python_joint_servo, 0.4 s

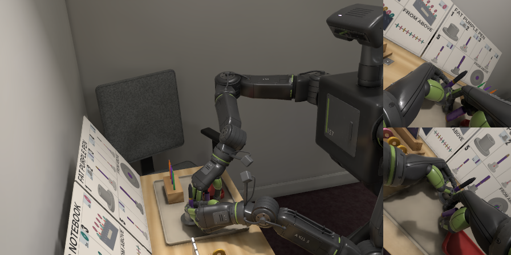R joints 93 29 -104 108 -128 65 -104, 501 -42 23, 0 -2 -100, 97 25 -1, 29, tips 15 25 125, 24 68 125, 7 70 125, -10 41 60, -22 40 55. L joints 19 12 -27 106 18 -38 82, 555 -7 57, 34 -90 -28, -94 -35 -1, 0, tips 15 -39 123, 16 -60 125, 7 -45 63, -10 -43 56, -22 -42 51. Torso joints 299. Base. Camera 721 919 723, -17 -90 -41, -97 22 -7
right.servo_j([1.623, 0.498, -1.820, 1.877, -2.236, 1.141, -1.812])
right.gripper.move(0.029)
right.move_thumb(0.015, 0.025, 0.125)
right.move_index(0.024, 0.068, 0.125)
right.move_middle(0.007, 0.070, 0.125)
right.move_ring(-0.010, 0.041, 0.060)
right.move_little(-0.022, 0.040, 0.055)
left.servo_j([0.323, 0.212, -0.478, 1.841, 0.323, -0.661, 1.433])
left.gripper.move(0.000)
left.move_thumb(0.015, -0.039, 0.123)
left.move_index(0.016, -0.060, 0.125)
left.move_middle(0.007, -0.045, 0.063)
left.move_ring(-0.010, -0.043, 0.056)
left.move_little(-0.022, -0.042, 0.051)
torso.move(0.299)
base.move(0.000, 0.000, 0.000)

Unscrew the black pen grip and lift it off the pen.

right.servo_j([1.635, 0.487, -1.808, 1.877, -2.223, 1.186, -1.768])
right.move_index(0.024, 0.069, 0.125)
right.move_middle(0.007, 0.069, 0.125)
right.move_ring(-0.010, 0.041, 0.065)
right.move_little(-0.021, 0.039, 0.060)
left.servo_j([0.323, 0.212, -0.479, 1.841, 0.322, -0.659, 1.432])
left.gripper.move(0.001)
left.move_thumb(0.019, -0.076, 0.102)
left.move_index(0.028, -0.009, 0.087)
